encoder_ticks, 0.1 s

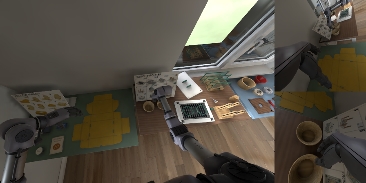R joints 16 6 73 18 -81 -53, 475 -307 947, -24 -29 -93, 59 72 -37, 22, tips 14 28 124, 22 66 125, 5 66 125, -11 40 66, -27 38 59. L joints 6 51 121 78 -82 -31, 435 339 1214, 0 0 -100, -50 87 0, 96, tips 15 12 123, 26 -105 124, 5 -106 125, -16 -106 122, -40 -102 103. Torso joints 709. Base. Head -17 63. Camera 220 -19 1802, 43 -13 -89, -30 -95 0
2233,2119,2883,2253,1131,1441,22,14,28,124,22,66,125,5,66,125,-11,40,66,-27,38,59,2111,2628,3421,2933,1112,1690,96,15,12,123,26,-105,124,5,-106,125,-16,-106,122,-40,-102,103,709,0,0,2048,1852,2765

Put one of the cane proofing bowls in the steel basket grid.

2232,2120,2876,2254,1139,1439,21,15,30,124,22,64,125,5,64,125,-11,40,66,-27,38,59,2111,2629,3422,2933,1112,1690,96,15,12,123,26,-105,124,5,-106,125,-16,-106,122,-40,-102,103,709,0,0,2048,1854,2765
